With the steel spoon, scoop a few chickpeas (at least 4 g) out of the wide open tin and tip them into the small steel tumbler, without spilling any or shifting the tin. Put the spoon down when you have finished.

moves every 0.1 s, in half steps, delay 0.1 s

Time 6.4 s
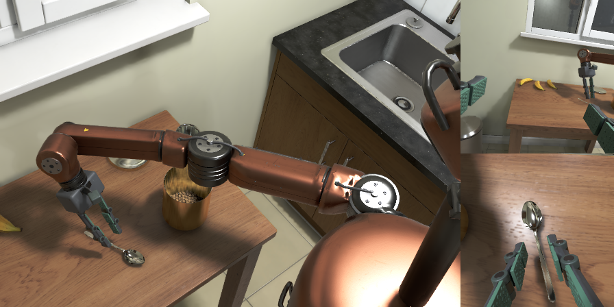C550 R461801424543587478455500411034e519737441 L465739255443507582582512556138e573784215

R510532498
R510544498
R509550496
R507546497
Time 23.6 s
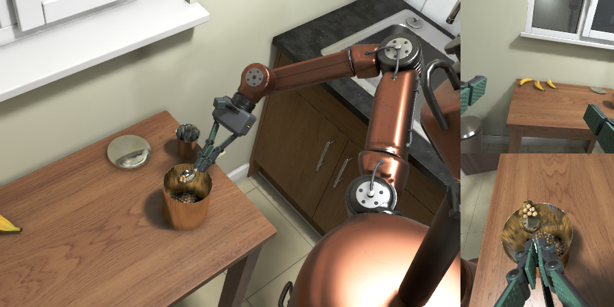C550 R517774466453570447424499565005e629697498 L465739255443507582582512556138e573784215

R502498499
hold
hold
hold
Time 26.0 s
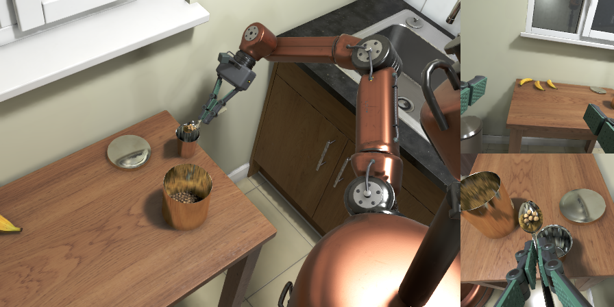C550 R518780517452569445424499565005e615704502 L465739255443507582582512556138e573784215

R502518549
R501510532
R501506517
hold
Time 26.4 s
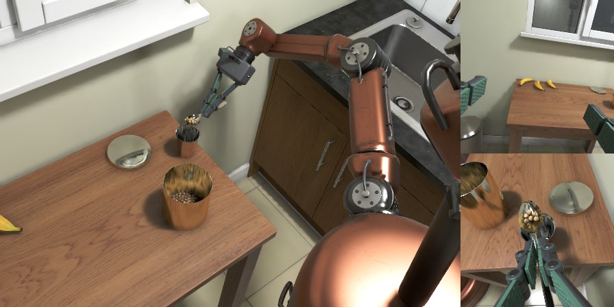C550 R518782523452569446424498565005e612706503 L465739255443507582582512556138e573784215

hold
hold
R503500501504502498500
R503500501508502494500
R502500499517504490500
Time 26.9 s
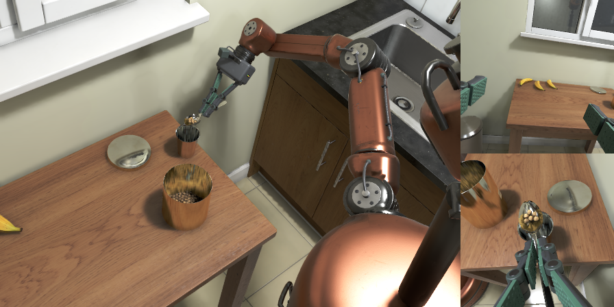C550 R518782524452570447424498565005e611707503 L465739255443507582582512556138e573784215

R504500498524506485500
R503500497531508482500
R505498496534508478500
R502498495539508478500
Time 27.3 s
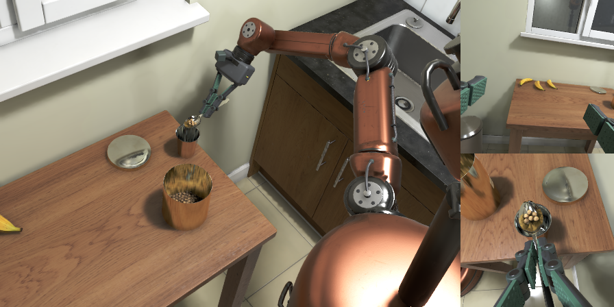C550 R519783523457580459426495568005e615703502 L465739255443507582582512556138e573784215

R499496494539506480500
R497494493542500481500
R495492494543496483500
R493490494544492485500
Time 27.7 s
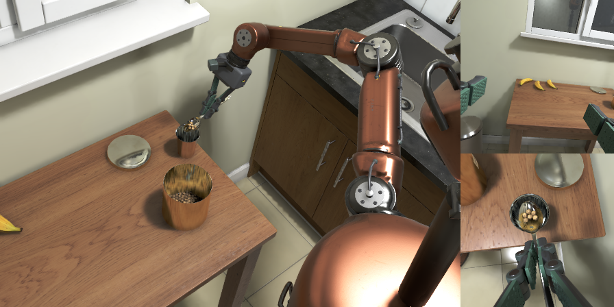C550 R518782522466592480427488567005e618700501 L465739255443507582582512556138e573784215

R492490492542492486500
R491488491542490486500
R491488489541490484500
R488488488542488481500
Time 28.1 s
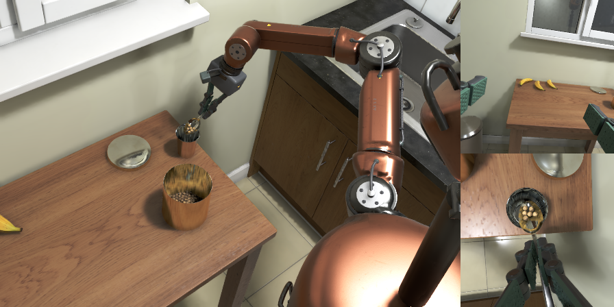C550 R517781521474597501423478559005e618699501 L465739255443507582582512556138e573784215

R485486487542486481500
R485486487539486480500
R485486485539486480500
R484486483539486478500
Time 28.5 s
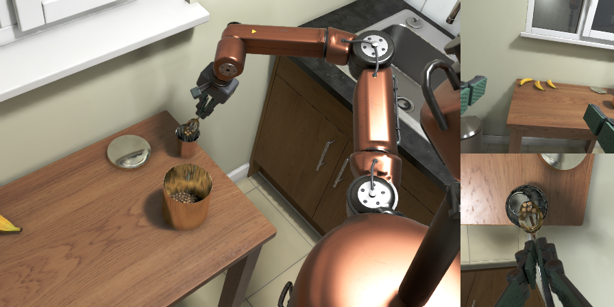C550 R515779518483596522416474548005e613699501 L465739255443507582582512556138e573784215

R484488483539486478500
R483488481537486479500
R486492482533486481500
R489494485527490486500e453500497
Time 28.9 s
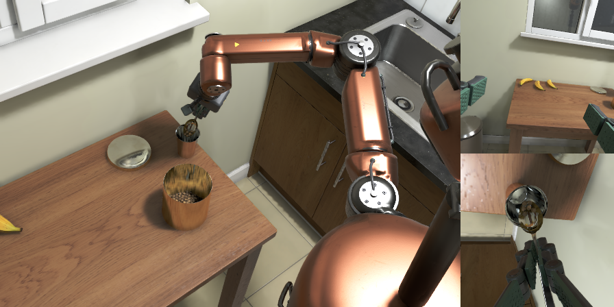C550 R512777515492591542410476535005e603701502 L465739255443507582582512556138e573784215

R491496491519492489500
hold
R498498496505498498500
hold
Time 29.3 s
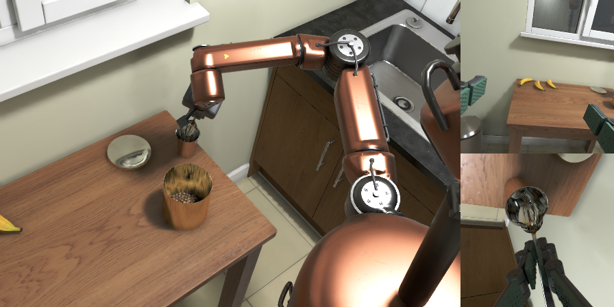C550 R511776514495586551407478528005e597701501 L465739255443507582582512556138e573784215

hold
R500500500
hold
hold
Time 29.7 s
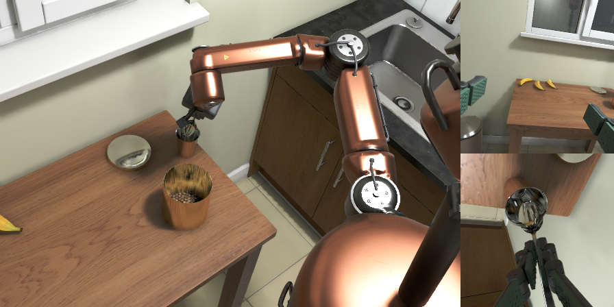C550 R511776514495586551407477528005e597701501 L465739255443507582582512556138e573784215

hold
hold
R503492501498502501500
R503482503495504502500
R506470499491508504500
